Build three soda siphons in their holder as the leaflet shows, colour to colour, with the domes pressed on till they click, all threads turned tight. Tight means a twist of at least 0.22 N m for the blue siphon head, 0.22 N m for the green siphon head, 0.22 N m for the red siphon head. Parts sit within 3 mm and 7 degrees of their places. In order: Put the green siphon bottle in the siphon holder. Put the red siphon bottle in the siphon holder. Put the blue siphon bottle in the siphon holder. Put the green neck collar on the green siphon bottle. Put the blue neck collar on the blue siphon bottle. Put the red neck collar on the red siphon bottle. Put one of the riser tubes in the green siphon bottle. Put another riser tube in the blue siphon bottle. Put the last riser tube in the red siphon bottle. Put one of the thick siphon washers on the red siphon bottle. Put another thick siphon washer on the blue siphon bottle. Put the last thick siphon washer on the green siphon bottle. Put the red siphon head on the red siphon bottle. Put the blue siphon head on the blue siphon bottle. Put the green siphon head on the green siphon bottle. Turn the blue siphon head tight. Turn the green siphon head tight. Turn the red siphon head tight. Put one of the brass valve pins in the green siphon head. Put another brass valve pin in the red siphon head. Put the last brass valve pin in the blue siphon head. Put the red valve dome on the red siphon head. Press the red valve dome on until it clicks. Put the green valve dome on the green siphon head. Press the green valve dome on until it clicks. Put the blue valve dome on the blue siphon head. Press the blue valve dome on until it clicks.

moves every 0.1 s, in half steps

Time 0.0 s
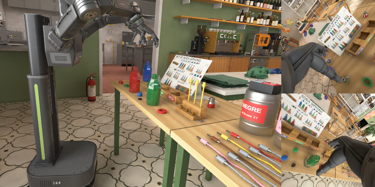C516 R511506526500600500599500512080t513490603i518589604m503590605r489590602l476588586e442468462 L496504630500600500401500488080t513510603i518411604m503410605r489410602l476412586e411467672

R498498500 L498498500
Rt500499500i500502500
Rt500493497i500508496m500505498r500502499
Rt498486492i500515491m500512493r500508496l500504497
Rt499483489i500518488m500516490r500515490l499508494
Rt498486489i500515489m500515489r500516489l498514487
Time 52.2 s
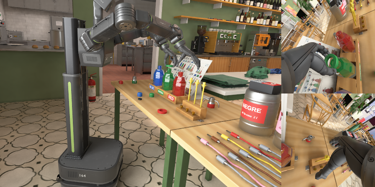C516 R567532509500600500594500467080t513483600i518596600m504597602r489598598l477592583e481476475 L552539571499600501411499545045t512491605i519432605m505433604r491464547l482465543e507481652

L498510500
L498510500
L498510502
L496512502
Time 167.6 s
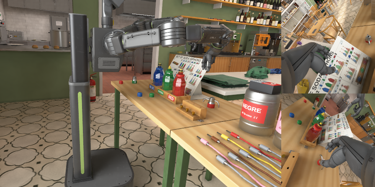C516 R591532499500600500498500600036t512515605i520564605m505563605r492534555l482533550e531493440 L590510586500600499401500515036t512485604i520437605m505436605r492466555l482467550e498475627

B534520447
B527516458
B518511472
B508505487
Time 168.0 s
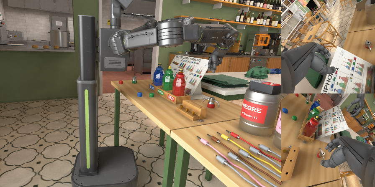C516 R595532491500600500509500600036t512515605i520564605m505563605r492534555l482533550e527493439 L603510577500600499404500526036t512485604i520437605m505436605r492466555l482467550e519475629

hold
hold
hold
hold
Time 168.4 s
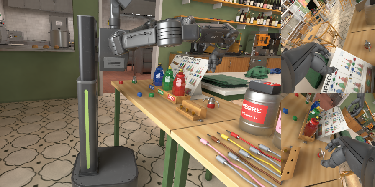C516 R594532491500600500509500600036t512515605i520564605m505563605r492534555l482533550e527493439 L602510577500600499404500526036t512485604i520437605m505436605r492466555l482467550e520475629

hold
hold
hold
hold
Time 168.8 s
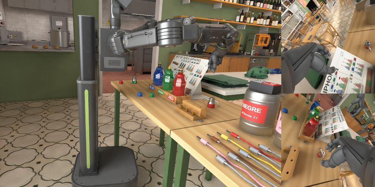C516 R595532491500600500509500600036t512515605i520564605m505563605r492534555l482533550e527493439 L603510577500600499404500526036t512485604i520437605m505436605r492466555l482467550e520475629

hold
hold
L489500518t500502500i500498500m500498500
L479500537t500507500i500493500m500493500
L462498566
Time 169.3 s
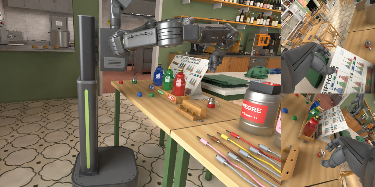C516 R595532491500600500509500600036t512515605i520564605m505563605r492534555l482533550e527493439 L601510579500600499404500526041t512488604i520434605m505434605r492466555l482467550e519476632

L451500590
L442500606e440508584
L440502614e433512585
L439502615e429516579
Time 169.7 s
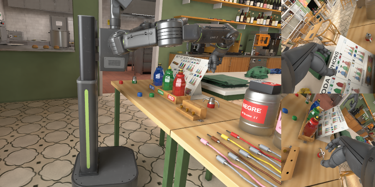C516 R595532491500600500509500600036t512515605i520564605m505563605r492534555l482533550e527493439 L592510597501600499404501526050t512492604i520430605m505430605r492466555l482467550e508477647

L442502619502502501500e429522573
L451502623
L461502626
L471502627
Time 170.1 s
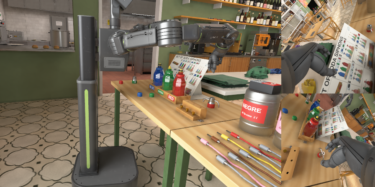C516 R595532491500600500509500600036t512515605i520564605m505563605r492534555l482533550e527493439 L585511615501600499404501527050t512492604i520430605m505429605r492466555l482467550e496482659

L479502627
L489502628e473516521
L500502627
L510504628502502501500
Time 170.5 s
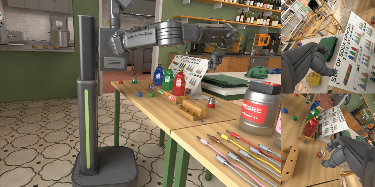C516 R595532491500600500509500600036t512515605i520564605m505563605r492534555l482533550e527493439 L582511641500600499404501527050t512492604i520430605m505429605r492466555l482467550e489486664

L515510625
L519522620
L519538612
L516556594
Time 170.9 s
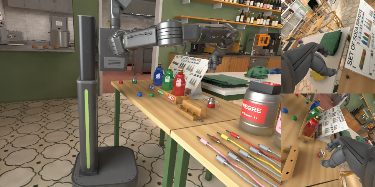C516 R595532491500600500509500600036t512515605i520564605m505563605r492534555l482533550e527493439 L585515663500600499404500528050t512492604i520430605m505429605r492466555l482467550e492489664

L512568572
L508578550e516528496
L504584535
L502590521
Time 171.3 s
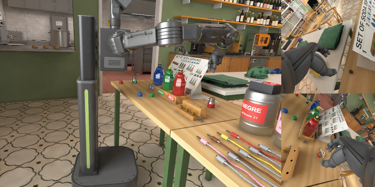C516 R595532491500600500509500600036t512515605i520564605m505563605r492534555l482533550e527493439 L587528674500600499404500528050t512492604i520430605m505429605r492466555l482467550e495495663

L500594513
L499596504
L498596499
L497594497
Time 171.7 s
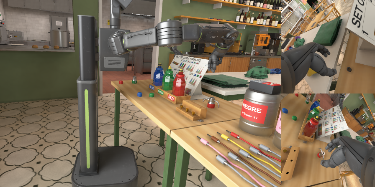C516 R595532491500600500509500600036t512515605i520564605m505563605r492534555l482533550e527493439 L588546676500600500404500528050t512492604i520430605m505429605r492466555l482467550e495502664

Re501500502 L497594497e507536496
L498594499e512536493
L498596499e517536491
L498594499e516544488
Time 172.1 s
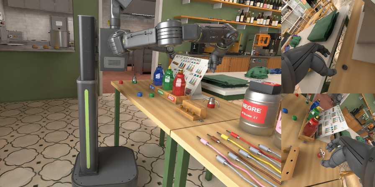C516 R595532491500600500509500600036t512515605i520564605m505563605r492534555l482533550e527493439 L588563676500600500404500528050t512492604i520430605m505429605r492466555l482467550e496508664

L496592499e519544487
L496578499e517542486
L499558498
L498532499
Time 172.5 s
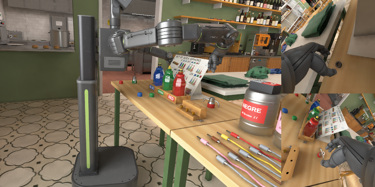C516 R595532491500600500509500600036t512515605i520564605m505563605r492534555l482533550e527493439 L588578676500600500404500528050t512492604i520430605m505429605r492466555l482467550e498515662

hold
hold
hold
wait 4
L497498497
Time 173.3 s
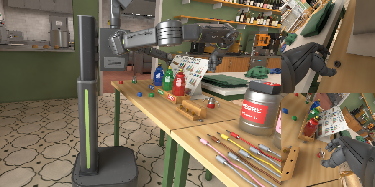C516 R595532491500600500509500600036t512515605i520564605m505563605r492534555l482533550e527493439 L588580676500600500404500528050t512492604i520430605m505429605r492466555l482467550e498517661

L497498495
hold
hold
hold
L499508498t500496500i500503500m500503500
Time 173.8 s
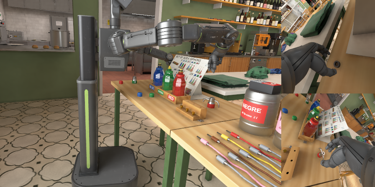C516 R595532491500600500509500600036t512515605i520564605m505563605r492534555l482533550e527493439 L588580675500600500404500528050t512492604i520430605m505430605r492466555l482467550e498516661

L499520498t500494500i500505500m500505500
L499534498i500505500m500505500
L499540498t500495500i500505500m500505500
L497540497t500496500i500505500m500505500
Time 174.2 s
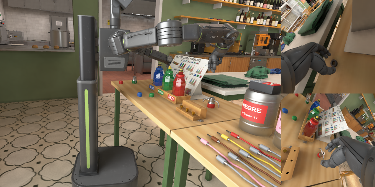C516 R595532491500600500509500600036t512515605i520564605m505563605r492534555l482533550e527493439 L588586675500600500404500528037t513486604i520436605m505436605r492466555l482467550e499519660

L497530497t500496500i500504500m500505500
L496516499t500497500i500504500m500505500
Lt500497500i500504500m500505500
L498500499t500497500i500504500m500505500
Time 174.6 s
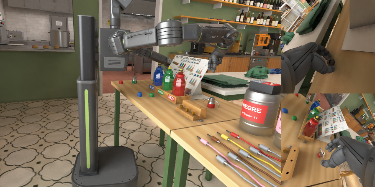C516 R595532491500600500509500600036t512515605i520564605m505563605r492534555l482533550e527493439 L588589675500600500404500528028t513482604i520441605m505442605r492466555l482467550e500522659

Lt500496500i500504500m500505500
Li500504500m500505500
Lt500496500i500504500m500505500
Lt500496500i500504500m500505500
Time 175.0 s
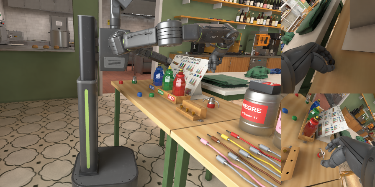C516 R595532491500600500509500600036t512515605i520564605m505563605r492534555l482533550e527493439 L588589675500600500404500528020t513479604i520446605m505447606r492466555l482467550e500522659

Lt500501500i500504500m500500499
Li500505500m500499499
L496496499t500495499i500501500m500503499
L496484499t501488498i500501499m500506499r500500498l500500499
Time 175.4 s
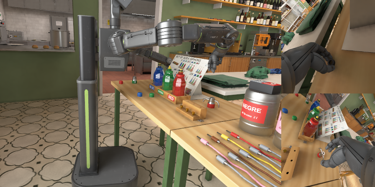C516 R595532491500600500509500600036t512515605i520564605m505563605r492534555l482533550e527493439 L588589675500600500404500528019t513480604i520448606m505448605r492466555l482467550e500522659

L498466499t501490498m500505499l501500498
L498442499t501491498i499503499m500505498r500500497
L498420499m500506497l501500498
L499408498r500500498l500500498e489450516
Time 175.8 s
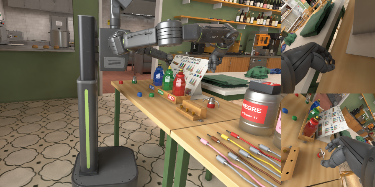C516 R595532491500600500509500600036t512515605i520564605m505563605r492534555l482533550e527493439 L588578675500600500404500528018t513478604i520448605m505448605r492466552l483467547e498517661

L499408498r500500498l500500498
L496424499
L496446499t500491498r500500498l500500498
L498470499
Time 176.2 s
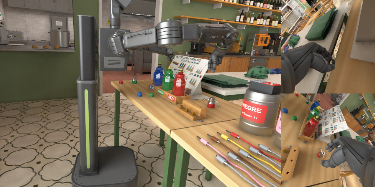C516 R595532491500600500509500600036t512515605i520564605m505563605r492534555l482533550e527493439 L588566675500600500404500528018t513479604i520448605m506448605r492467550l482467545e496510664

L498486499
Lr500499499l500499499
hold
hold
L498480499
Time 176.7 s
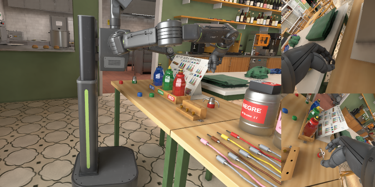C516 R595532491500600500509500600036t512515605i520564605m505563605r492534555l482533550e527493439 L588565675500600500404500528018t513479604i520448605m506448605r492466549l482466544e496509664

L498456499r500499499l500499499
L499422498
L497396497
L495378494500502500500e502446499
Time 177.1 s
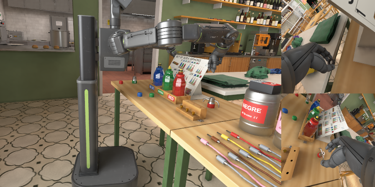C516 R595532491500600500509500600036t512515605i520564605m505563605r492534555l482533550e527493439 L588551675500600500404500528018t513479604i520448605m506448605r492465548l482465543e494505664

L495370490
L491368481
L488372469500502500500
L484378456499504502500t499490498r499499499
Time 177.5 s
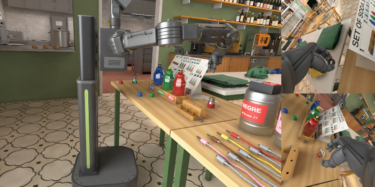C516 R595532491500600500509500600036t512515605i520564605m505563605r492534555l482533550e527493439 L587528671500600500404500529018t513479604i520448605m506448605r492465548l482465543e493495664

L478386441499506502500t499489498m499506498
L471400423500508500500t500488497i500504498m499507497
L466418404500510500500t500487497e474466503
L461442391500510500500e474472505
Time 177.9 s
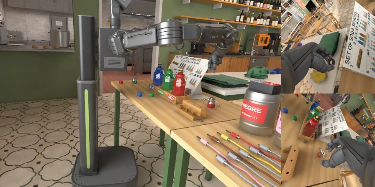C516 R595532491500600500509500600036t512515605i520564605m505563605r492534555l482533550e527493439 L582511657500600500406500534016t512477604i520449604m505449605r491464547l482465543e490489665

L458462381499512502500e478480504
L455484376498512501500t501493498i499503500m500504499e479490506
L455502376498512501500t501497499i499503500e484496506
L462512395498512499500t500504503i500499502m501499503r500502508l501502507
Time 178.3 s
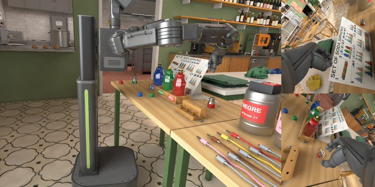C516 R595532491500600500509500600036t512515605i520564605m505563605r492534555l482533550e527493439 L574508635500600501408500540000t513465602i519453604m505455603r491464547l482465543e485486666

L475510436t499504503i501500502m501500503
L489506474t499502502i501501501m501501502
Lt500497500i500505500m500504500l500500502
Lt500495500i500506500
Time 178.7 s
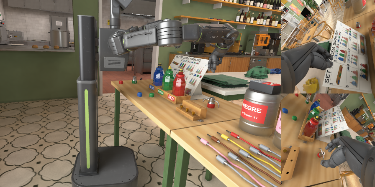C516 R595532491500600500509500600036t512515605i520564605m505563605r492534555l482533550e527493439 L572510630500600500410500543000t513467604i520455606m506457605r491466555l482467550e485486666

hold
hold
Lt500495499i499504499m500503499
Lt501490497i498506498m499505498r500500498l500500498
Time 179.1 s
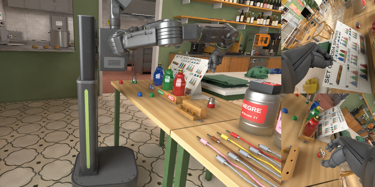C516 R595532491500600500509500600036t512515605i520564605m505563605r492534555l482533550e527493439 L572510630500600500410500543000t513465605i520458606m506458605r491466555l482467550e485486666

Lt500496499i499503499m500503499l501500498
Li500502499m500502499r500500498l501500498
Ll500499499
Lt501497499i500501500m500501499
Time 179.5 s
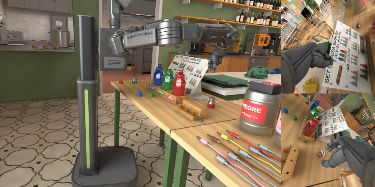C516 R595532491500600500509500600036t512515605i520564605m505563605r492534555l482533550e527493439 L573510630500600500410500543000t512466605i520460605m506458605r491466553l482467548e485486666

hold
Lr500500501l501500501
hold
Lm499502499
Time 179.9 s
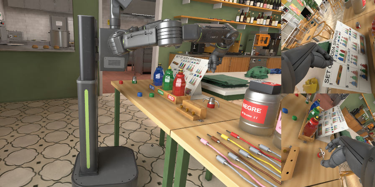C516 R595532491500600500509500600036t512515605i520564605m505563605r492534555l482533550e527493439 L573510630500600500410500543000t513465605i520459605m506458605r491466554l482467548e485486666

Lt500496498
Lr500500499l500500499
Lt501495498i499501499
Lt501495499i499502499m500502499r500500498
